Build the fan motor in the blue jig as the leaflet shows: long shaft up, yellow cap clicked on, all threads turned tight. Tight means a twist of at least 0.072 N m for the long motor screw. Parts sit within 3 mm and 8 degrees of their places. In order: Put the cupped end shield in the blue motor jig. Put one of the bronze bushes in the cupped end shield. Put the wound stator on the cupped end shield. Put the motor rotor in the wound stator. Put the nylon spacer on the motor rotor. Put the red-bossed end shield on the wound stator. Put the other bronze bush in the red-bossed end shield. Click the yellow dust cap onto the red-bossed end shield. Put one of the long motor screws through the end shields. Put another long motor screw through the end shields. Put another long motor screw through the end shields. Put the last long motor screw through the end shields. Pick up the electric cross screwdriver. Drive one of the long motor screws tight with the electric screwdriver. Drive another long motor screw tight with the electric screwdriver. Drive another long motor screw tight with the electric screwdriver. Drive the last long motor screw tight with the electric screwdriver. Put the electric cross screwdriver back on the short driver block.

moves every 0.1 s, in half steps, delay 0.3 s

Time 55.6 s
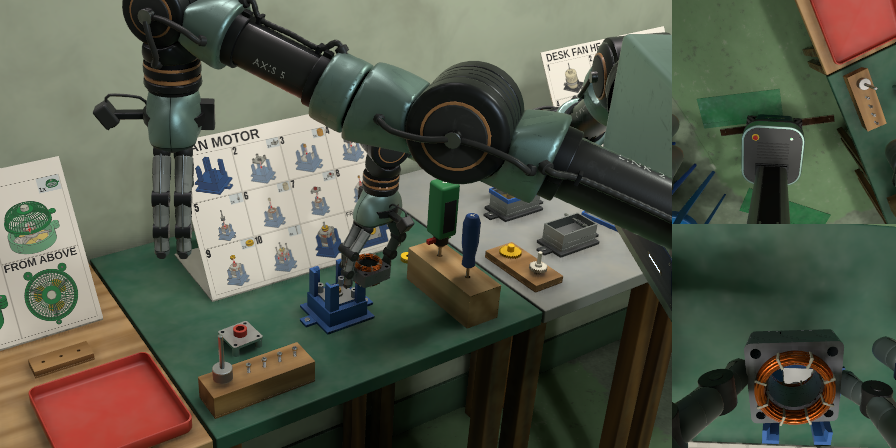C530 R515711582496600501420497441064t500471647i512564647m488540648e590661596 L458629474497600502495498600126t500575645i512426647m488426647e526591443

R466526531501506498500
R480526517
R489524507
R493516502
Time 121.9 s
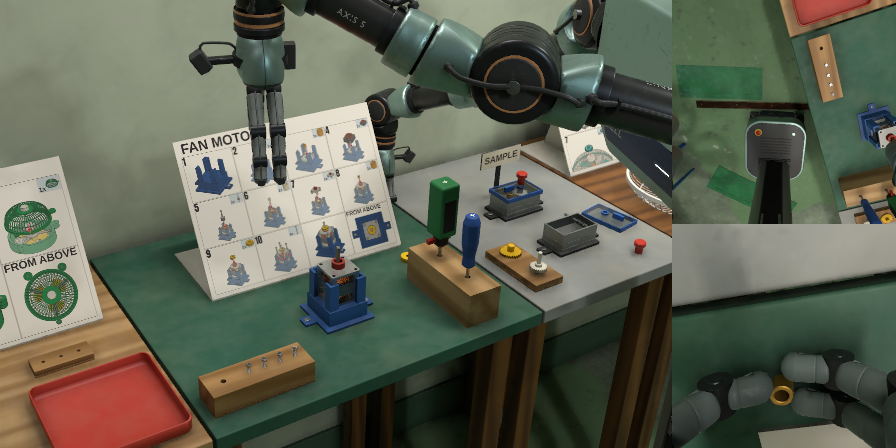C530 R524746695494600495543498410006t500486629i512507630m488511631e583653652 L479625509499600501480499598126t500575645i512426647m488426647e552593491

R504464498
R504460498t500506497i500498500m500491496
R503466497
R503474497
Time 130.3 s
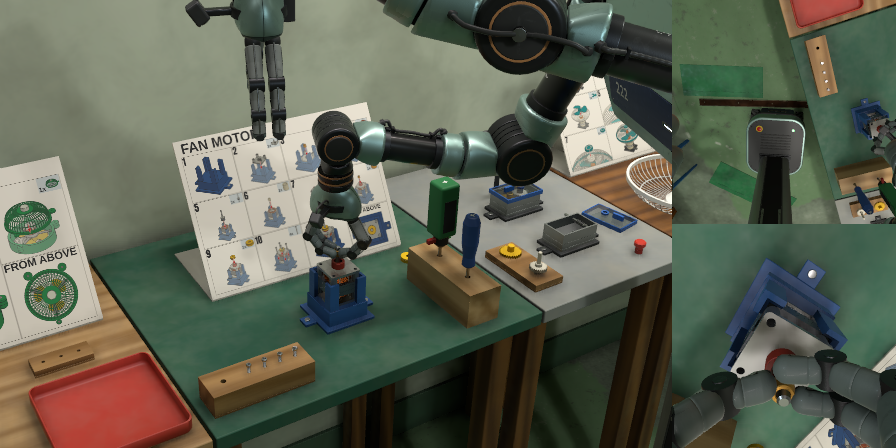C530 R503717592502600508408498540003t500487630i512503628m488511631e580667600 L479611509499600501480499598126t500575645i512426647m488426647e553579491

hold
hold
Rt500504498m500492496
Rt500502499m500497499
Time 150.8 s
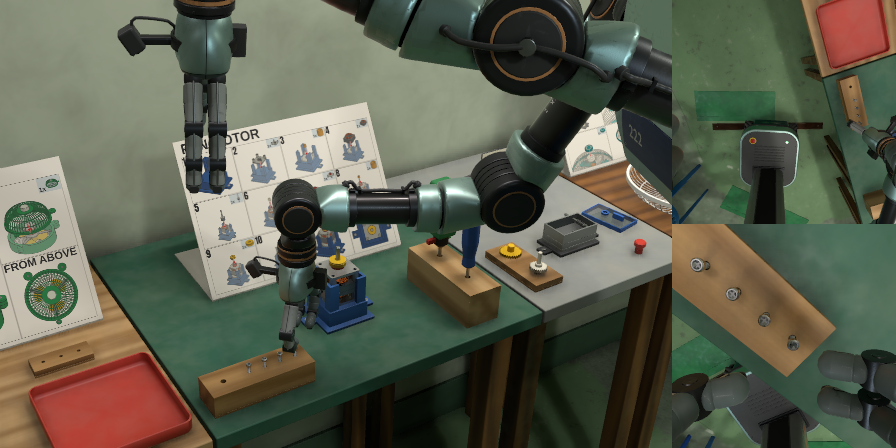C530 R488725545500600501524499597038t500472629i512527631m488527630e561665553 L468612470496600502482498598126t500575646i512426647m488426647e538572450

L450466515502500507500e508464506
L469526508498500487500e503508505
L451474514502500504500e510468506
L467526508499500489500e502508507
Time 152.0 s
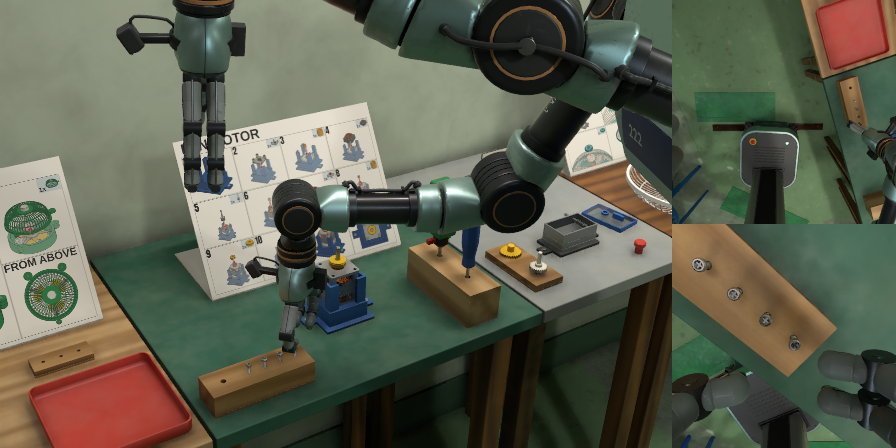C530 R488725545500600501524499597038t500472629i512527631m488527630e561665553 L468612470497600502482498598126t500575646i512426647m488426647e538572450

L452468517502500504500e513464506
L469526508499498489500e498508506
L451474514500500506500e508468506
L467524508498500490500e500508506
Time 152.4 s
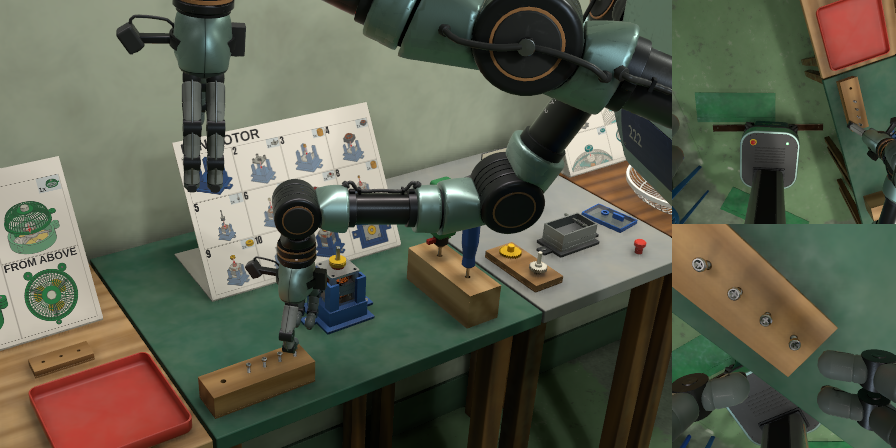C530 R488725545500600501524499597038t500472629i512527631m488527630e561665553 L467610470494600502482497598126t500575646i512426647m488426647e538573450

L447466516502502507500e512462508
L467522508498500490500e500506506
L450470515500500506500e512466508
L468526510499498489500e499508507
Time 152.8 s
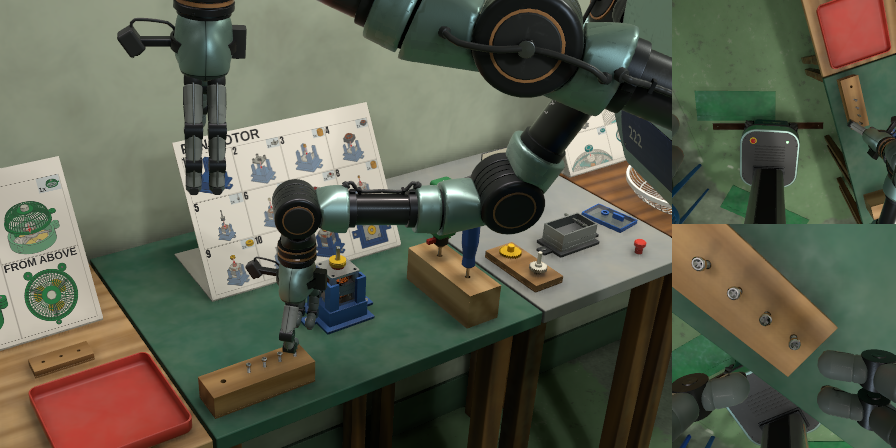C530 R488725545500600501524499597038t500472629i512527631m488527630e561665553 L467611470496600502482497598126t500575646i512426647m488426647e538573450

L451472514500500506500e508466506
R493510502t500504500i500496500m500497500 L468528507498500487500e502510507
R492516506t500506500i500495500m500495500 L450468515500500506500e515466507
R492530512497502500500i500495500 L469524508498498490500e498508506
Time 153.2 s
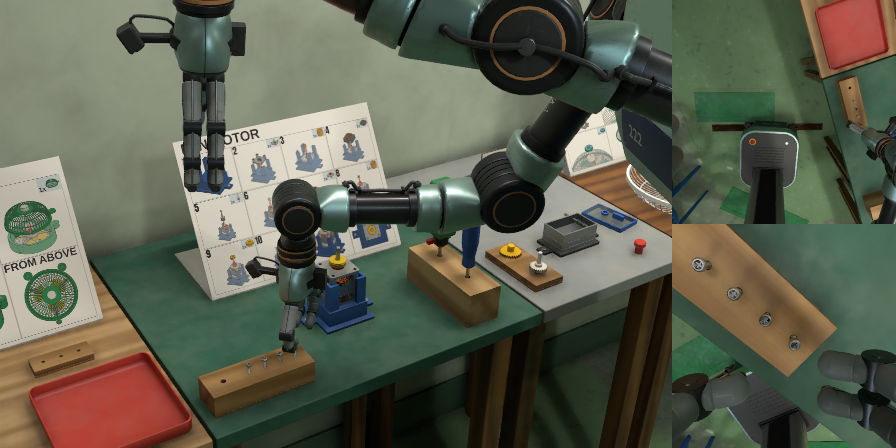C530 R488725545500600501524499597038t500472629i512527631m488527630e561665553 L467612470496600502482497598126t500575646i512426647m488426647e538573450

R491538514i500495500m500495500 L449470517502500507500e512468508
R492542512t500502500i500495500m500495500 L464516512499500492500e500502506
R491536508t500502500 L450466515500502506500e510462506
R495534503t500503500 L472528505498500487500e496510507
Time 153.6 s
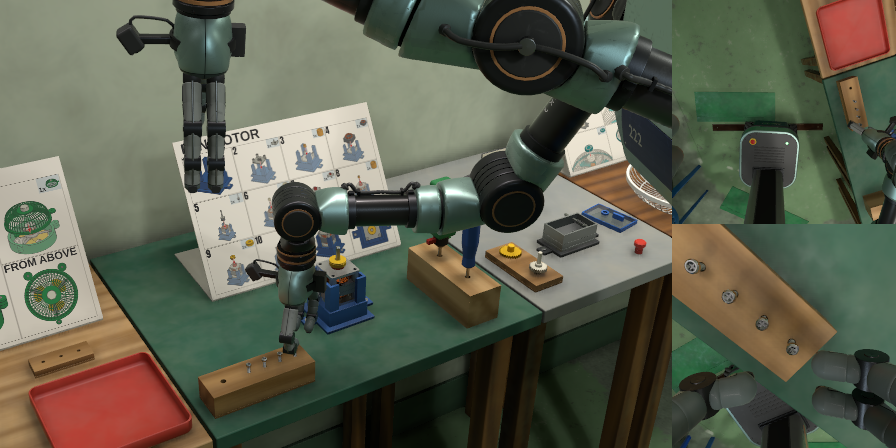C530 R487729546500600499525500597027t500477629i512522631m488522630e561666554 L466610470494600502482497598126t500575646i512426647m488426647e538573450

R492520501t500499500m500499500 L453476512502500504500e508468506
Rt500502499i500497499m500498500 L467524508498498490500e499508507
Rt500500499i500499500m500499500 L446466517501500508500e512464508
Rt500503499i500498499m500498499 L468522510498500490500e496506507
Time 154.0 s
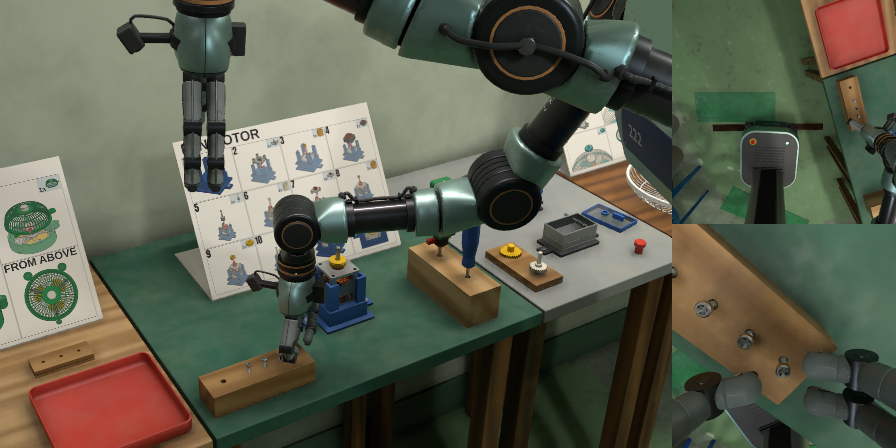C530 R487735547500600499525500597021t500479630i512518631m488518630e560665554 L467610470494600502482497598126t500575646i512426647m488426647e538573450

Rt500502500i500501500m500501500 L453472515502502504500e510468506
Rt500501501 L471524507498500487500e500508506
Rm500501501 L450470515500500506500e512466508
L467526508498498490500e496510507
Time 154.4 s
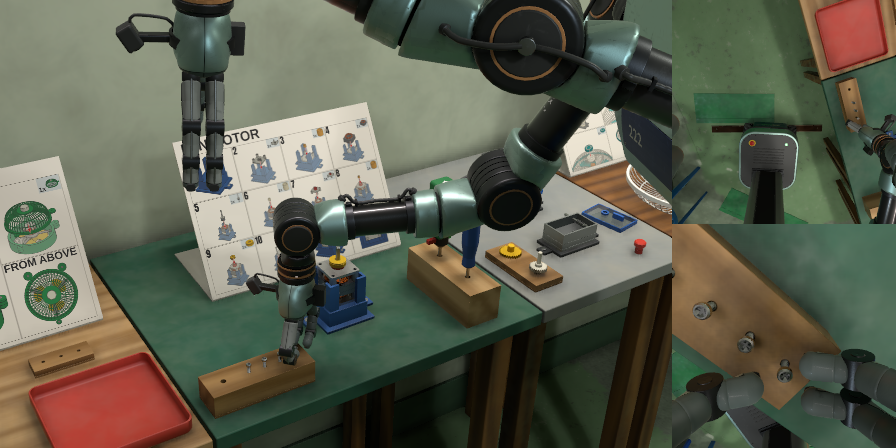C530 R487734547500600499525501597019t500481629i512516630m488517630e560665554 L467611470496600502482497598126t500575646i512426647m488426647e538572450

L449468517502500507500e512466508
L469524508498500487500e503508505
L450468515500502506500e515466507
L469526508499500489500e498508506
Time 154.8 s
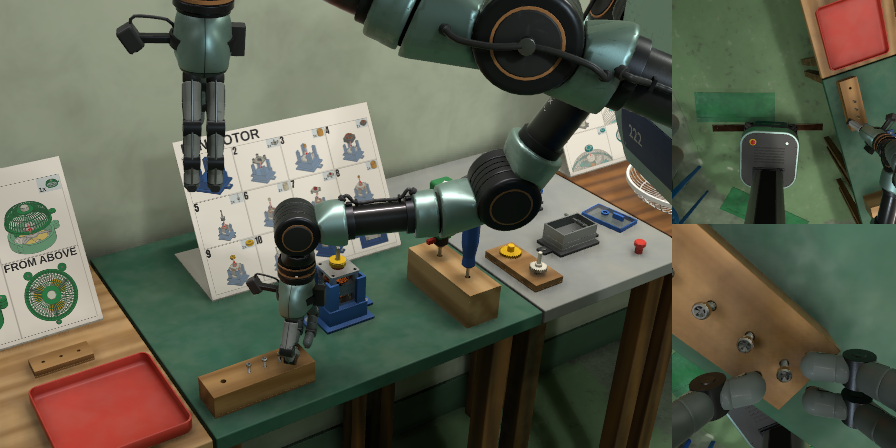C530 R487734547500600499525501597019t500481630i512517630m488518631e560665554 L467611470496600502482498598126t500575646i512426647m488426647e538572450

R493508502 L450470515502500507500e509468508
L467524508498498490500e498508506
L450468515500500506500e512464508
L471526507498500487500e499508507
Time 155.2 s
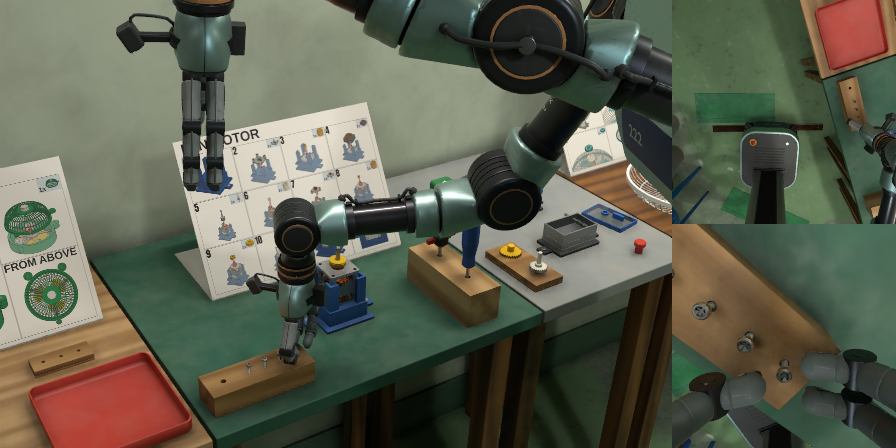C530 R487734547500600499525501597019t500481630i512517630m488518631e560665554 L468612470496600502482497598126t500575646i512426647m488426647e538573450

L451470514500500506500e510468506
L469526508499498489500e496510507
L450470515500500506500e512466508
L468526507498500487500e502508507
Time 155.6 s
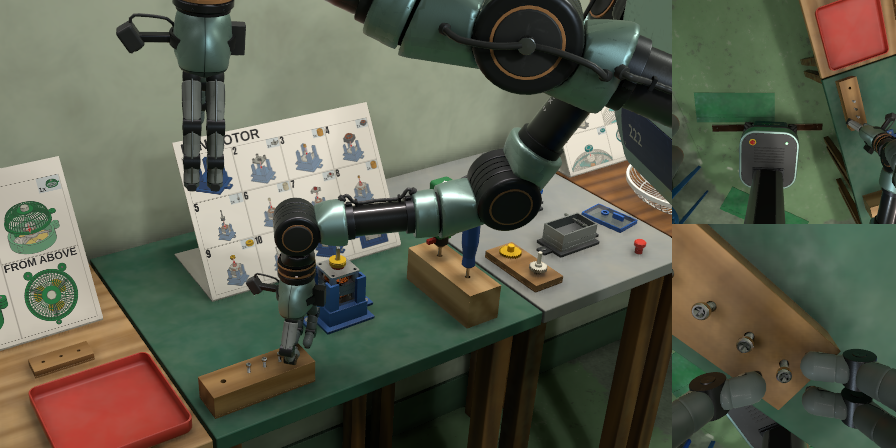C530 R487734547500600499525501597019t500481630i512517630m488518631e560665554 L467611470496600502482498598126t500575646i512426647m488426647e538572450

L449470517502502507500e509466508
L469526508499500489500e498510506
L450470515500500506500e515468507
L468524507496498489500e502508507
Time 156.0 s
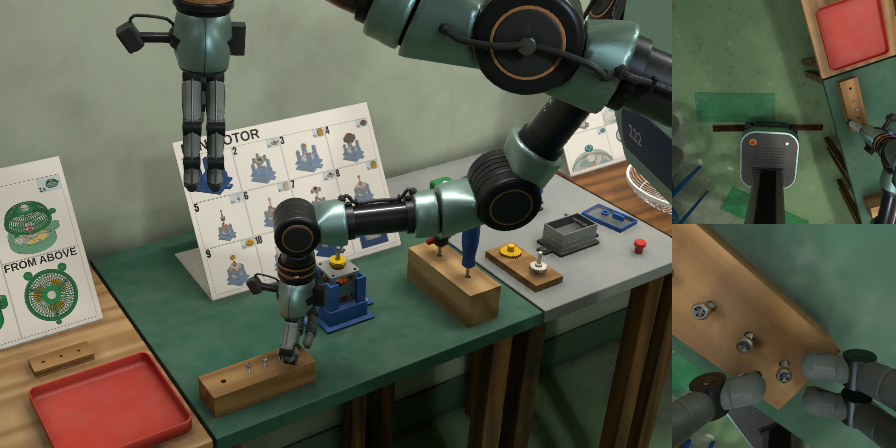C530 R487734547500600499525501597019t500481630i512517630m488518631e560664554 L467611470496600502482498598126t500575646i512426647m488426647e538572450

L450468515502500507500e509466508
L469526508499500489500e498508506
L449468517502500507500e512464508
L467522508498500490500e499506507
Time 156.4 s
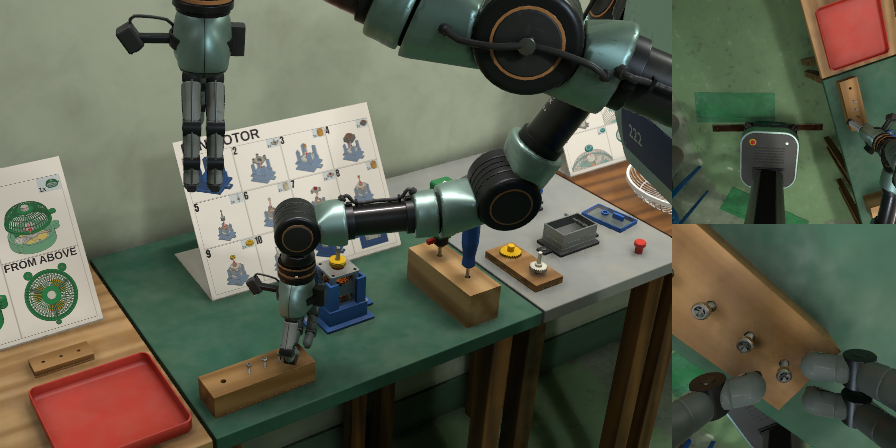C530 R487734547500600499525501597019t500481630i512517630m488518631e560665554 L467612470496600501482498598126t500575646i512426647m488426647e538573450

R493506502t500505500i500495500m500495500 L466494506498498493500e507490504
L468510507499498492500e496508505
Rt500505500m500495500 L446462514502500507500e513468506
Rt500504500i500495500m500495500 L460500510500500497500e499500507
